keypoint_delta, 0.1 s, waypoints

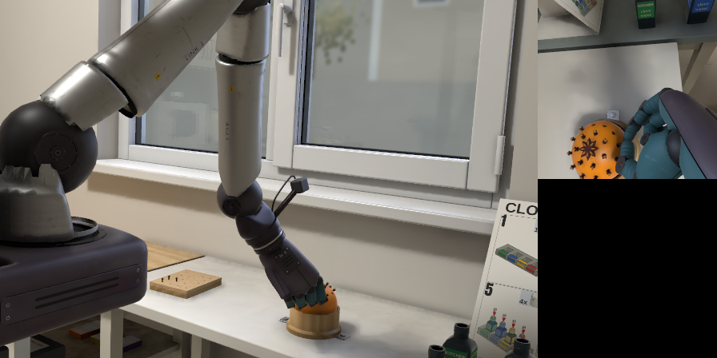R 91 333 1019, 24 71 66, 62 41 -67, 0, tips 17 38 106, 19 53 108, 6 44 66, -10 42 59, -22 41 53. Base. Camera 410, 1 12 99, 100 -5 0

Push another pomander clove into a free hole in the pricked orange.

R496504509512502495511500494t500504499i501496498m500500500r500500500l501499500 B500499500
